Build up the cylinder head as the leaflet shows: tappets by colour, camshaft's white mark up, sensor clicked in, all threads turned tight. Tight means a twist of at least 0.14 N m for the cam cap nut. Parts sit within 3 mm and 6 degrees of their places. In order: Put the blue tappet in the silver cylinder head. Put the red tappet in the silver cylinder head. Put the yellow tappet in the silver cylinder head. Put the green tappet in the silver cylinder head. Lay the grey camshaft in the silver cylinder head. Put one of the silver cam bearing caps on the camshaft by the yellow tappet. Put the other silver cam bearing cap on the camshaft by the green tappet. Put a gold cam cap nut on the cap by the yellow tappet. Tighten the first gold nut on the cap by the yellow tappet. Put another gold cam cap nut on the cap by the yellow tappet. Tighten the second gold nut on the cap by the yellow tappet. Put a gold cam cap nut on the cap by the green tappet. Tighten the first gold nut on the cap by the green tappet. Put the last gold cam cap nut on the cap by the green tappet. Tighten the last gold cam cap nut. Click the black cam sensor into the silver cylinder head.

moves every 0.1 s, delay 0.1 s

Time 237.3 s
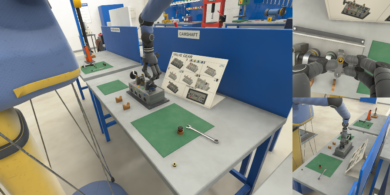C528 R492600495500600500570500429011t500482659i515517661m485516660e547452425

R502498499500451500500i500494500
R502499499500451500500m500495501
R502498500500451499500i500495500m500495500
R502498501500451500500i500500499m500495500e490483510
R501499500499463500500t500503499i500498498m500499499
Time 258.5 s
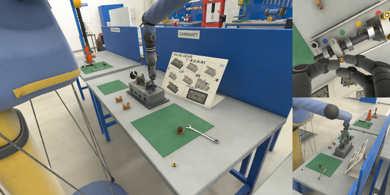C528 R495600496500600500499500600000t500486659i515514661m485498654e553473416

R499499501500513499500
R499500501500513499500e500501500
R499500501500514500500
R499500501500514500500
R499500501500514500500
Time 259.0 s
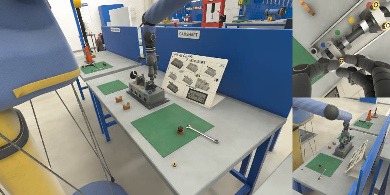C528 R495600496500600500523500597000t500486659i515514661m485498654e553474415

R499500501500513500500
R499499501500514500500
R498499501500514500500
R498500501500513499500
R498500501500509499500
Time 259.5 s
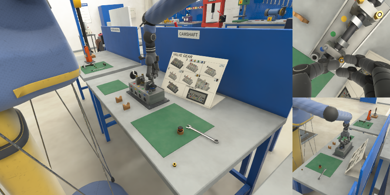C528 R495600496499600500542500591000t500486659i515514661m485498654e553476414

hold
hold
R499500502500501500500t500517489i500483490m500496497
Rt500506497i500494497m500499499
Rt500499500i500501500m500501500
Rt500498500i500502500m500502500
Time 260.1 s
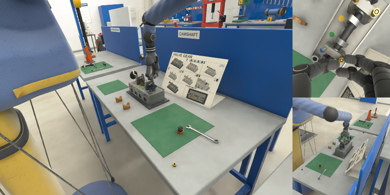C528 R495600496500600500546500589000t500485660i515514662m485499654e553477414

Rt500497500i500504500m500503500
Rt500496499i500505500m500505500
Rt500496499i500503499m500513503
R498498499i500500499m500513504
Rt500501500m500510504
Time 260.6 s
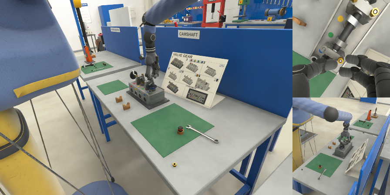C528 R495600496500600500547500588012t500479659i515518661m485510657e553477414

Rm500506503
R499499500500497500500t500502500
R499499501500480500500e500494501
R500499502500462500500
R500498504500453500500e498487506
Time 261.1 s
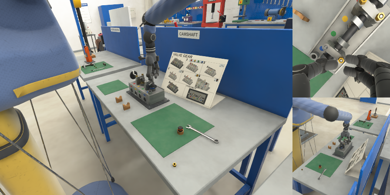C528 R495600496500600500529500596013t500481659i515518661m485516660e553476414

R499498504500452500500e497486508
R498499503500451500500e497485508
R497499503500449500500
R497498502500461500500
R498498501500480500500
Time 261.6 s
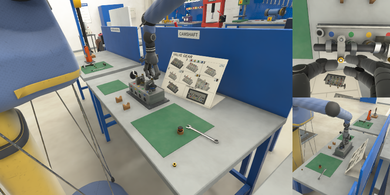C528 R495600498500600500444500583013t500481659i515518661m485516660e552468418

hold
hold
hold
R498499500500499499500
R497499499500498499500t500504500i500495499m500496500
R497499500500498500500t500505500i500494499
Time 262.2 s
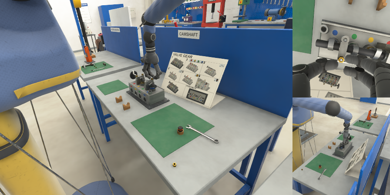C528 R495600498500600500436500577013t500481659i515518661m485516660e551467419

Rt500505500m500495501
Rt500499499i500495500m500495500
R498499500t500499499i500500501m500495500
Rt500504497i500497498m500498498
Rt500512494i500492495m500494496
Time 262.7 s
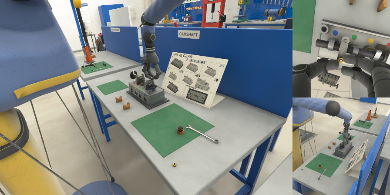C528 R494600498500600500434500576005t500483659i515512661m485509660e551467419

Rt500516491i500488493m500491494
R498498500500501500500t500513492i500489493m500494496
R498499501500505500500t500514491i500486492m500496498
R498499501500510500500t500516489i500484490m500497498
R498499500500513500500t500517488i500483490m500496498e501503498
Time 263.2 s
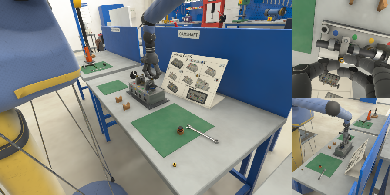C528 R495600498500600500438500578000t500486659i515514661m485501654e552468418

R498499500500513500500t500519486i500481488m500495497
R497499500500513499500
R497499500500513499500
R497499500500514500500
R497499500500514500500
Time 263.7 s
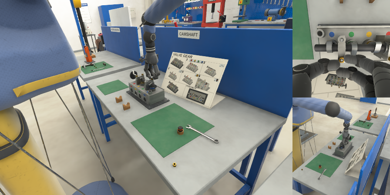C528 R495600497500600500456500590000t500486659i515515661m485499654e552469418

R497499500500514500500
R496499500500514500500
R496499500500513500500
R496499500500513500500e500502500
R495499500500513500500e500502500
